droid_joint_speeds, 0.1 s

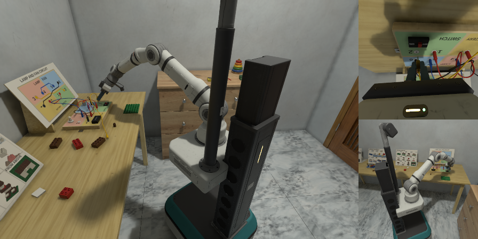R joints -18 51 68 46 41 -77, 763 343 76, 27 59 -76, -91 42 0, 10. Torso joints 358. Base. Camera -446 601 567, 68 -53 -51, -61 -79 0

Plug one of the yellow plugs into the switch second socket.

[0.03, 0.07, 0.02, 0.08, -0.04, -0.13, 1.00, -0.001, 0.000, 0.000, 0.00]
